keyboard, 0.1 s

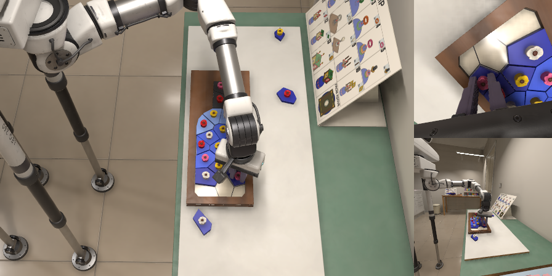R 74 1197 588, 0 100 0, -92 0 39, 16. Base. Camera 1246, 0 86 50, 100 0 0

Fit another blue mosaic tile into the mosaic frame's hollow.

> f1 x16
